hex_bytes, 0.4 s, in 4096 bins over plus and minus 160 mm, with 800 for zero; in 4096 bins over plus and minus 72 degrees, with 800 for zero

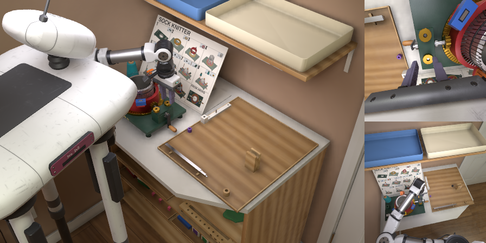R -80 1049 1341, 2 100 3, -74 0 67, 34. Base. Camera 1179, -1 66 75, 100 2 0

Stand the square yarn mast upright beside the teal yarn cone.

9AD5818607BA73758FC8C800800800
